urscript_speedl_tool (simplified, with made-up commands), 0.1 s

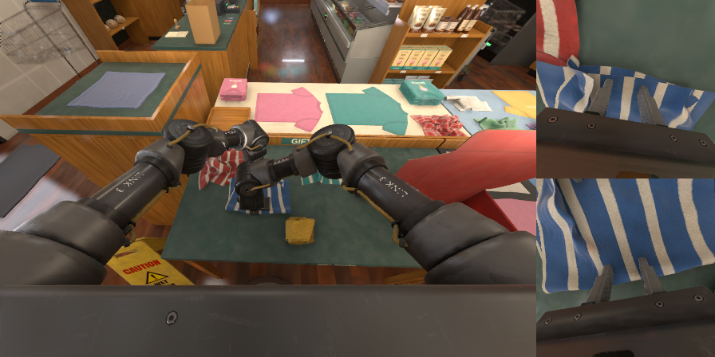R -47 685 339, 1 95 31, 100 0 -4, 40. L -51 687 478, 1 100 3, 100 0 -5, 40. Base. Head 0 54. Camera 1502, 0 81 58, 100 0 0

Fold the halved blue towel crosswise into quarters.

right: speedl(in_tool([-0.001, 0.000, 0.003, 0.00, 0.00, 0.00]), a=5)
right: rq_move(161)
left: speedl(in_tool([0.000, 0.000, 0.003, 0.00, 0.00, 0.00]), a=5)
left: rq_move(162)
set_base([0.000, 0.000, 0.00])
set_head([0.00, 0.00])
